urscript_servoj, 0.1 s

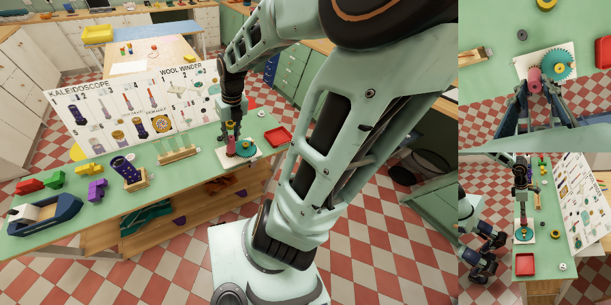R joints 34 9 41 120 -7 53 -2, 407 26 890, 1 0 -100, 22 -98 0, 33. Torso joints 224. Camera -7 120 1352, 59 -12 -80, -20 -98 0
servoj([0.6003, 0.1513, 0.7205, 2.0981, -0.1277, 0.9267, -0.0327])
rq_move(195)
set_torso([0.224])

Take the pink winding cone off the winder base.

servoj([0.6209, 0.0765, 0.7198, 2.0243, -0.0599, 1.0560, -0.0976])
rq_move(211)
